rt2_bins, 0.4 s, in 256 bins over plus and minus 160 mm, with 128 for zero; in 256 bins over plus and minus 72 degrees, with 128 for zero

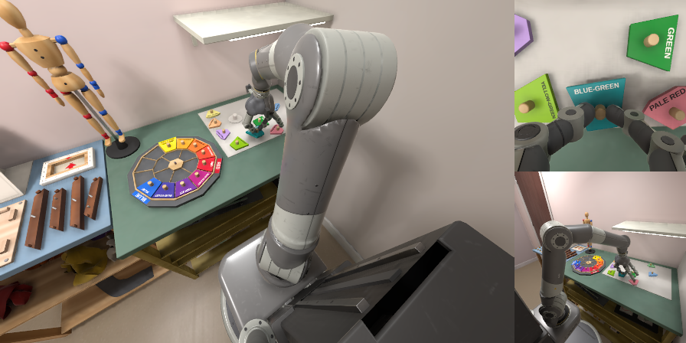R 540 -210 64, 17 -1 -98, -7 -100 0, 11, tips 0 -18 176, 30 114 166, 0 16 178, -30 111 168. Base. Camera 4 117 556, 52 -32 -79, -52 -85 0

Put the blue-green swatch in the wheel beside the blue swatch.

0 130 187 138 128 128 149 255 128 128 128 128 124 131 128 128 128 128 128 128 128 128 128
